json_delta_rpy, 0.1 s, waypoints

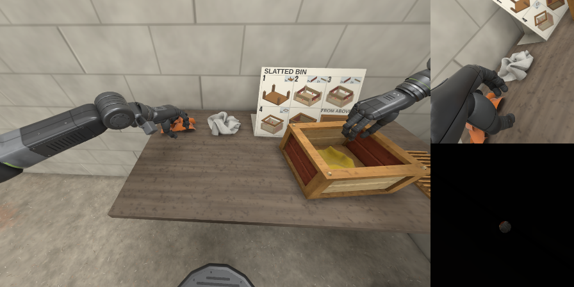R 526 -428 162, 0 0 -100, -11 99 0, 30, tips 15 24 124, 23 69 125, 6 70 126, -10 40 66, -21 39 59. L 575 160 122, 24 -18 -95, -76 57 -30, 40, tips 15 -19 124, 24 -74 125, 6 -74 125, -10 -40 66, -21 -39 59. Base. Head 3 35. Camera 163 4 468, 71 4 -71, 5 -100 -1

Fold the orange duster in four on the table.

{"right": {"position": {"x": -4.4, "y": 7.3, "z": 10.5}, "rotation": {"roll": 0.0, "pitch": 0.1, "yaw": -7.3}, "thumb": {"thumb_x": 0.2, "thumb_y": -0.1, "thumb_z": 0.0}, "index": {"index_x": 0.0, "index_y": 0.1, "index_z": 0.0}, "middle": {"middle_x": 0.0, "middle_y": 0.1, "middle_z": 0.0}, "ring": {"ring_x": 0.0, "ring_y": -0.1, "ring_z": 0.0}, "little": {"little_x": 0.5, "little_y": 0.2, "little_z": -0.3}}, "left": {"position": {"x": -0.1, "y": 0.6, "z": 0.1}, "rotation": {"roll": -0.1, "pitch": -0.2, "yaw": 0.3}, "thumb": {"thumb_x": 0.1, "thumb_y": 0.1, "thumb_z": 0.0}, "index": {"index_x": 0.0, "index_y": -0.1, "index_z": 0.0}, "middle": {"middle_x": 0.0, "middle_y": -0.2, "middle_z": 0.0}, "ring": {"ring_x": -0.1, "ring_y": 0.1, "ring_z": 0.0}, "little": {"little_x": 0.3, "little_y": 0.0, "little_z": 0.0}}, "base": {"forward": -0.8, "left": 0.4, "turn_left": 0.0}, "head": {"pan": 0.1, "tilt": 0.0}}
